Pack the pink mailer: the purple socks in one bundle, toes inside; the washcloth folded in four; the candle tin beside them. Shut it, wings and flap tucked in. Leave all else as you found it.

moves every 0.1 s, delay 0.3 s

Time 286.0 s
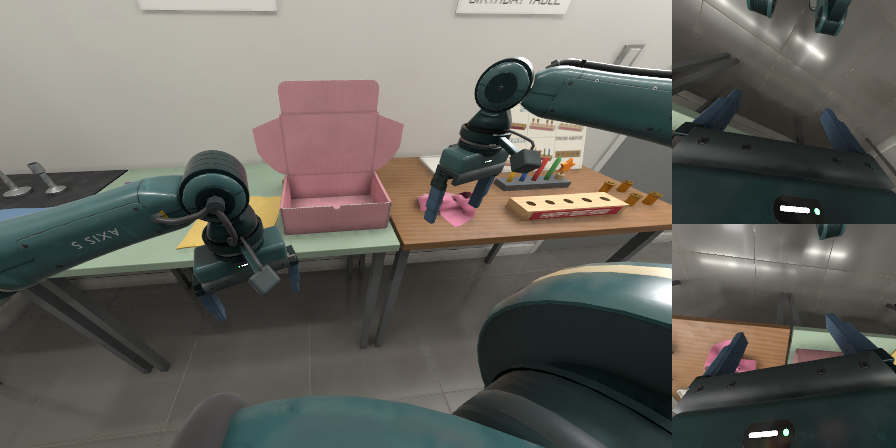C539 R562562340500600501409500459110e619516291 L472581305500600501409500459110e404540276 E475539

hold
B501501500
B502503499
B504505498
B506508497
B509511496
B511514495
B513517494
B515519493
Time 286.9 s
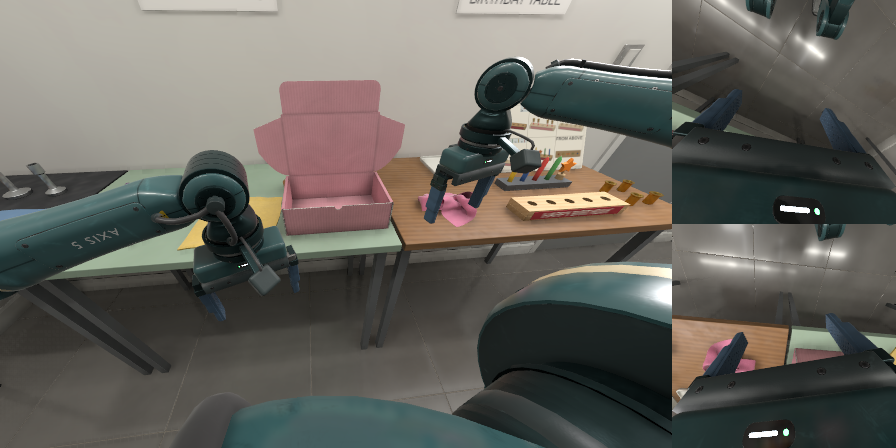C539 R562562340500600501409500459110e619516291 L472581305500600501409500459110e404540276 E475539

B517521492
B518523491
B520526490
B522528489
B523530489
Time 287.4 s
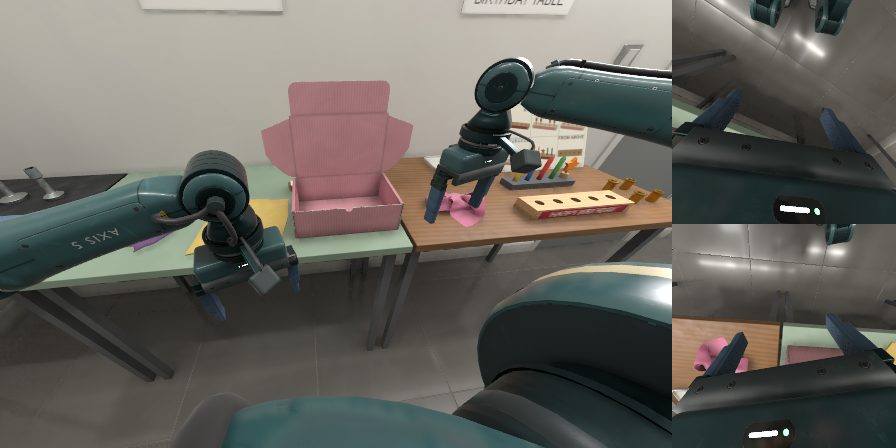C539 R562562340500600501409500459110e619516291 L472581305500600501409500459110e404540276 E475539

B525532488
B526534488
B528535487
B529536486
B530537486
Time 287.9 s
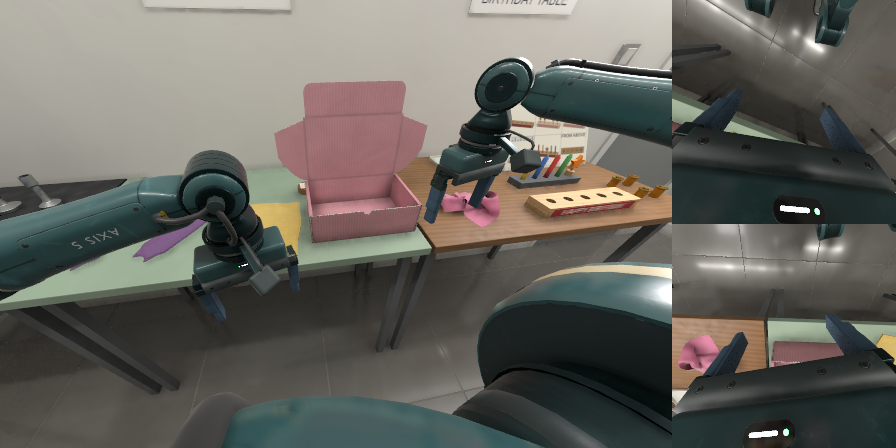C539 R562562340500600501409500459110e619516291 L472581305500600501409500459110e404540276 E475539

B530538486
B530539485
B531540485
B532541485
B532541485
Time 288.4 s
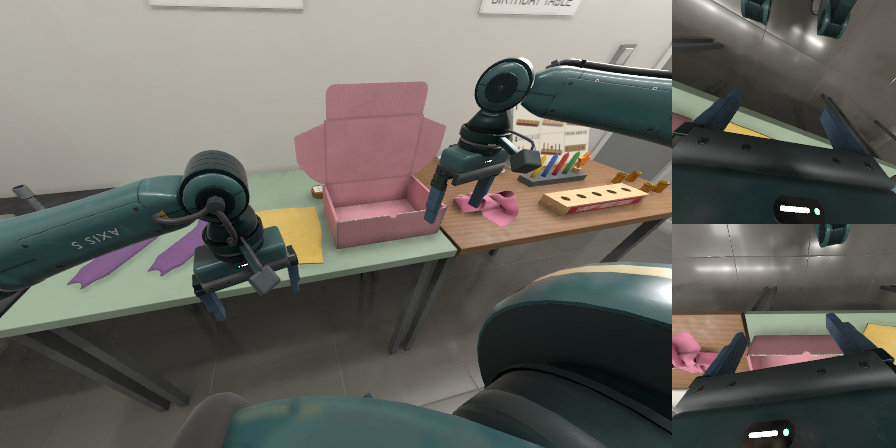C539 R562562340500600501409500459110e619516291 L472581305500600500409500459110e404540276 E475539

B532540485
B532540485
B532540485
B532540485
B531539485
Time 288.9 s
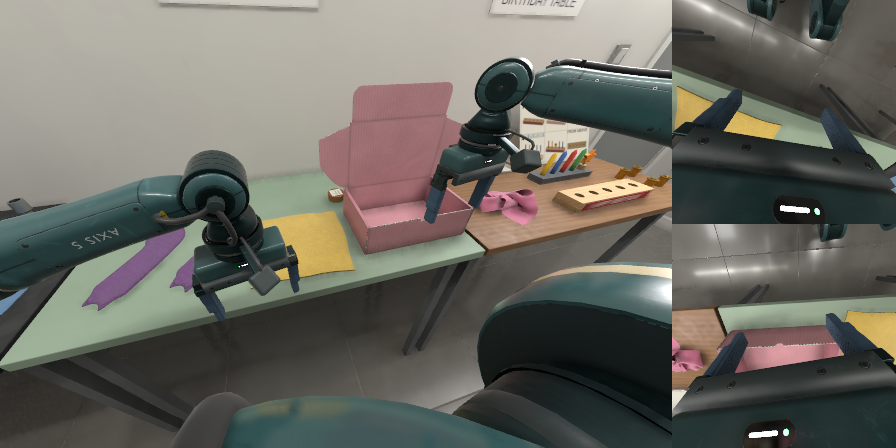C539 R562562340500600501409500459110e619516291 L472581305500600501409500459110e404540276 E475539

B530538485
B529537486
B528536487
B527534487
B526533488
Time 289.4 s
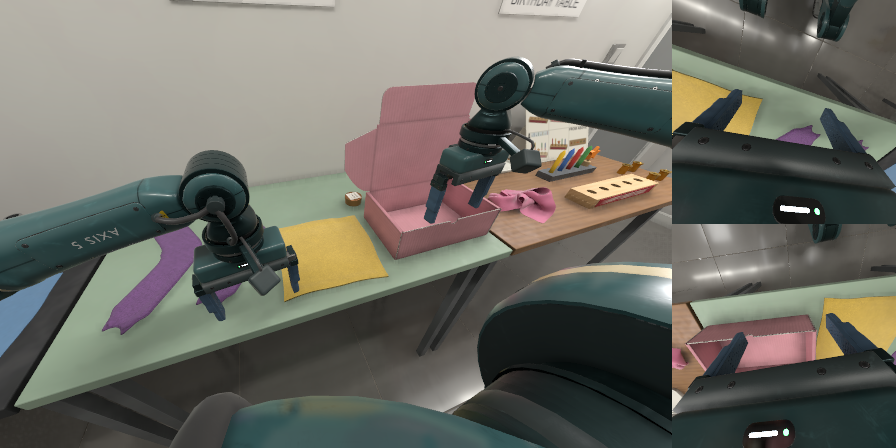C539 R562562340500600501409500459110e619516291 L472581305500600500409500459110e404540275 E475539

B524531489
B523529489
B521527489
B520525490
B518523492
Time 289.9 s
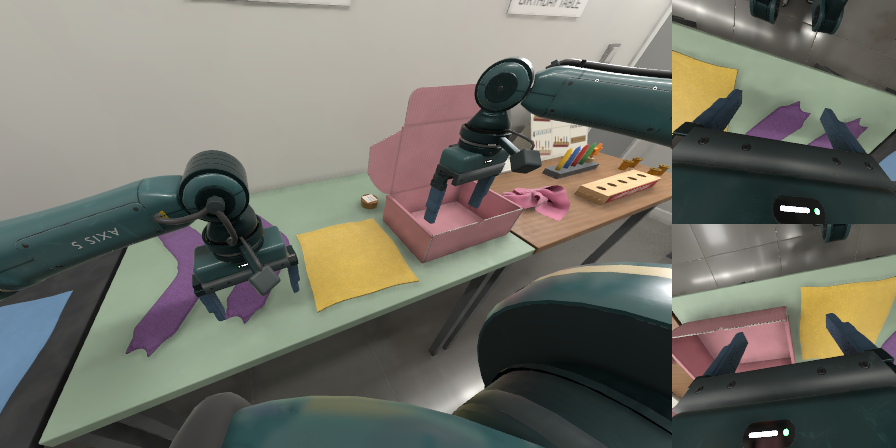C539 R562562340500600501409500459110e619516291 L472581305500600500409500459110e404540275 E475539

B516521493
B514518493
B512516494
B510513495
B508510496
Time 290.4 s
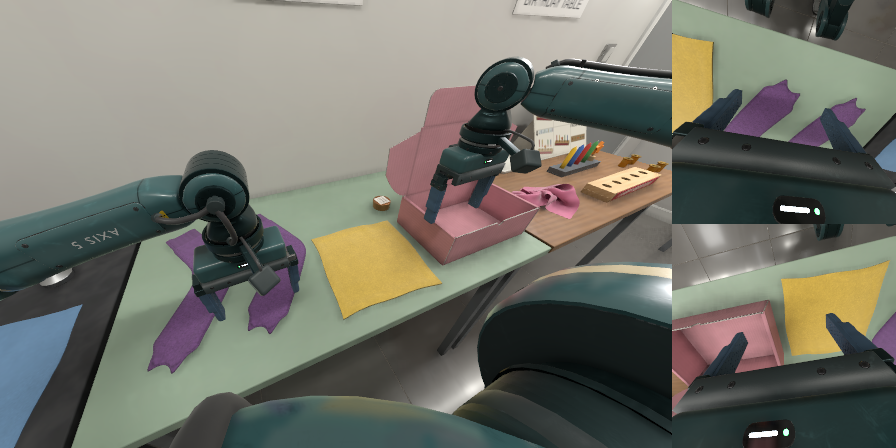C539 R562562340500600501409500459110e619516291 L472581305500600500409500459110e404540275 E475539

B506507497
B503505499
hold
hold
hold
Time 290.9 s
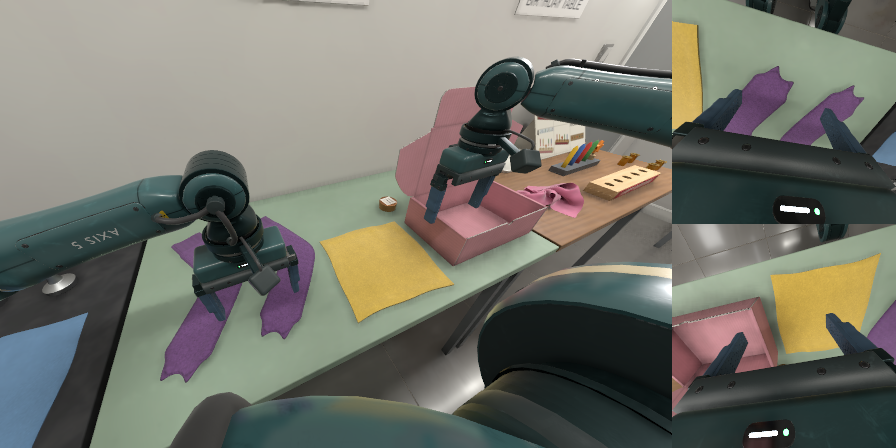C539 R562562340500600501409500459110e619516291 L472581305500600500409500459110e404540275 E475539

hold
hold
E502501
E513504
E530509
E540512
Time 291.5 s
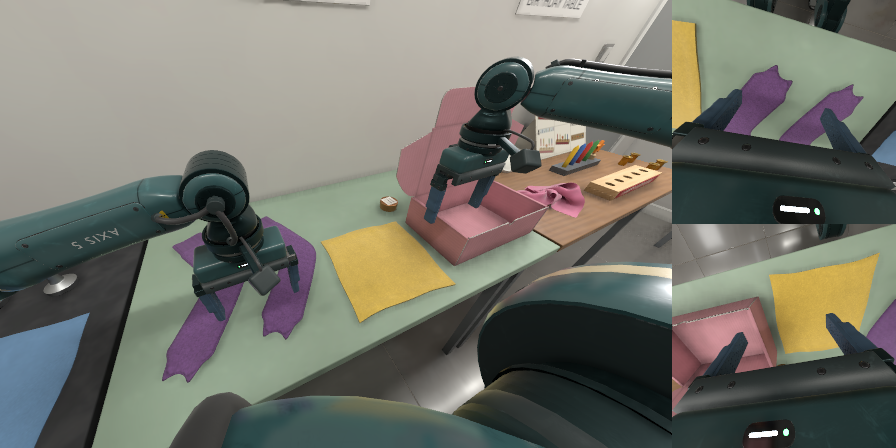C539 R562562340500600501409500459110e619516291 L472581305500600500409500459110e404540276 E475539

E533510
hold
hold
hold
hold
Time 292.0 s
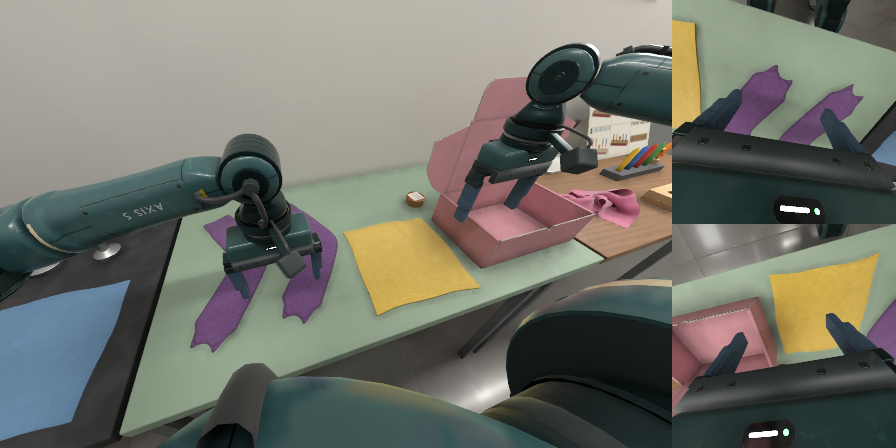C541 R576561332500600501404500472110e626515275 L482580309500600501404500472110e411539289 E482541

hold
hold
R502507494500500500460 L501502502500504500460
R503514489500500500460 L502504504501509500460
R502518487500500500460e508529495 L504505505501511500460
R502518487500500500460e504504488 L503505505501511500460
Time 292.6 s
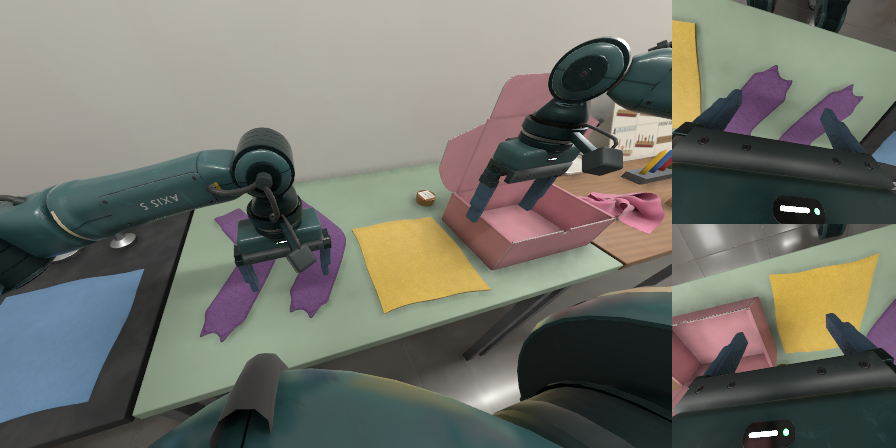C542 R579561330500600501403500475110e627515272 L485580310500600501403500475110e412539291 E484542

R502518487500499500460e502485482 L503505505502511500460
R497521488501499500460 L505507507502517500461
R489523492501499501468 L507509509502522500500
R483517500501498501500 L505510509502520500500
R481509507502497501500 L503508506502515499500
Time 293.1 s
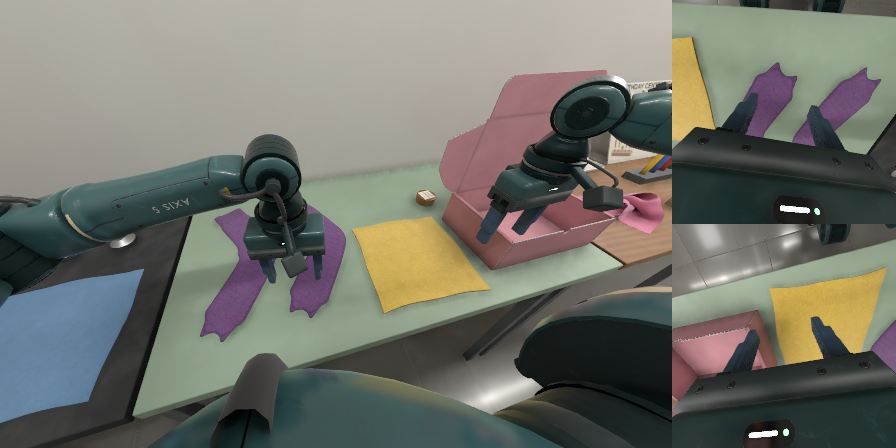C542 R580571323500600501403500474068e630521267 L486582312500600503400500495065e414540292 E484542

R480504510502497501500e495570531 L503507505502512499500
R481503511502498501500e486578534 L503507505502511500500
R476504515503498502500 L503514504501509500500
R464505521504497502500e469545541 L501529502
R453504526504495502500e465527545 L501534501
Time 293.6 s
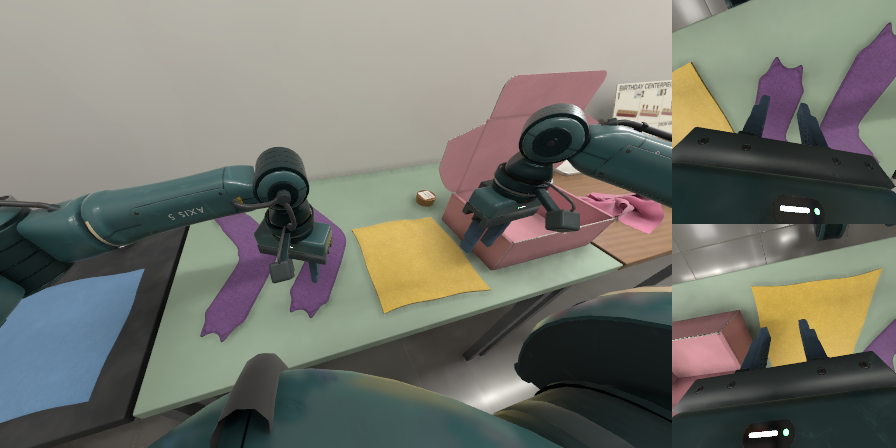C542 R571577325498600504405499470040e630537274 L489587316502600506404500526040e415542292 E484542

R449504528505494502500e465511543 L500522500500500500500
R450505528505495502500e469500537
R451506528505495503500e470494533 L500500500
R450506529505495503500e471491530
R450506529506494503500e468495527 L500500500
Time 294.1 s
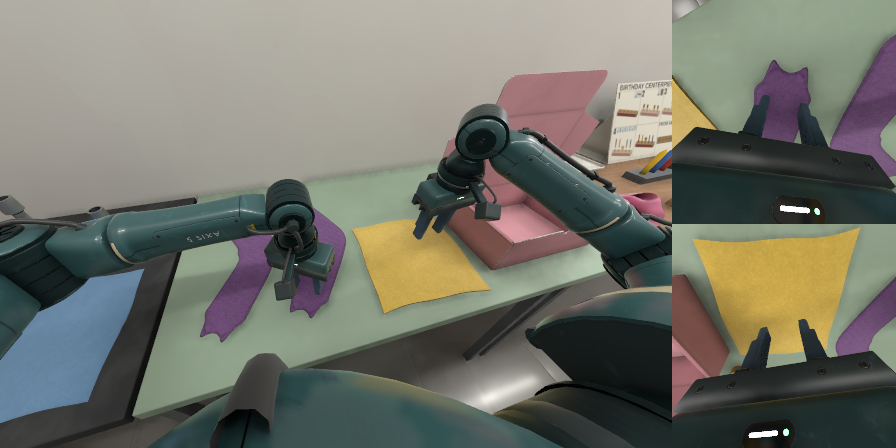C542 R551579337494599511407498463040e614558296 L489598317502600506405500532040e416548292 E484542

R451505529506494503500
R451505529505495504500
R450506529505495504500
R450506529505495503500
R451506529505495503500
